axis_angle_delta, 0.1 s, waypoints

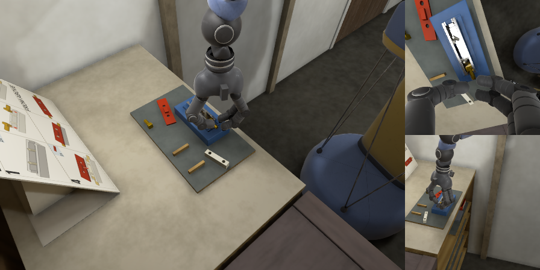R 788 -89 867, 6 9 -99, -98 19 -4, 11, tips 0 -18 159, 15 16 160, -15 16 160. Base. Camera 998 319 1422, -23 -57 -79, -91 41 -2

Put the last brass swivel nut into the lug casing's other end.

position: 3.1 -2.7 1.6; rotation: -0.10 0.01 1.00 10.0; gripper: 1.3; thumb: 0.0 0.0 0.0; index: 0.0 0.1 0.0; middle: 0.0 0.2 0.0
base: 0.0 0.1 0.0
